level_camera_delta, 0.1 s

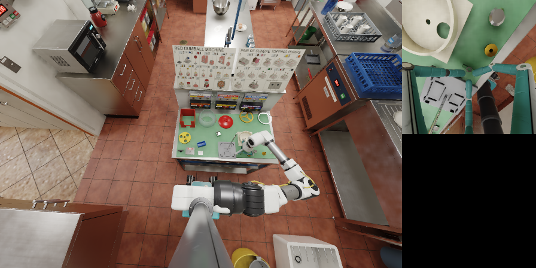R 334 1112 318, -6 100 1, -4 1 -100, 18, tips 0 -15 167, 13 8 167, -13 8 168. Base. Camera 2024, -1 92 40, 100 1 0

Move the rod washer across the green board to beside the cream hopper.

R500503500500500499501t500500500i500501500m500501500 B500500500
